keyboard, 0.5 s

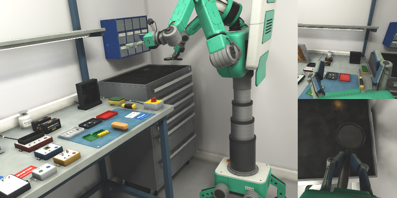R 178 362 2305, -39 83 39, 72 1 70, 17. L -91 116 1402, -87 7 49, 46 -24 85, 116. Base. Camera 534, -3 29 96, 99 10 0

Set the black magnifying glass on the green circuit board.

R> a1 s1 x17 L> a1 f1 s1 B 2 59 1.9
